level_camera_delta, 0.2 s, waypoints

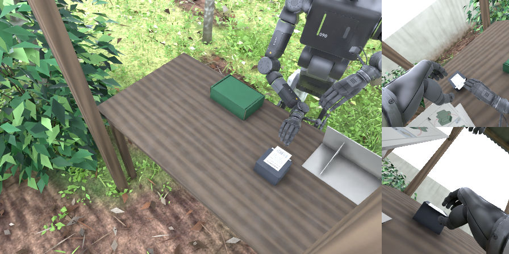R 441 1009 734, -46 50 -73, -26 -87 -42, 29, tips 15 25 125, 21 69 125, 4 69 125, -12 69 122, -28 71 109. L 534 755 748, -25 97 2, 85 21 48, 51, tips 15 -14 124, 21 -80 125, 4 -80 125, -12 -81 122, -27 -83 109. Base. Camera 1898, -1 77 64, 100 1 0

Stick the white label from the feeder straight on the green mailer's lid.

R489508486500500500501t500500500i500500500m500500500r500500500l500500500 L500500500500500500501t500501500i500500500r500500500 B500500500
